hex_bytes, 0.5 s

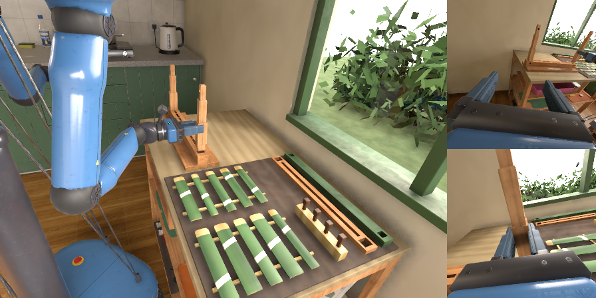R -60 420 844, 92 0 39, 39 0 -92, 29. L -646 420 1277, 98 14 10, 11 0 -99, 94. Base. Camera 589, 4 52 86, 100 -7 0

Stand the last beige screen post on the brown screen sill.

6D57FE80081F7FD7FEFF7800800800800800800000800800800
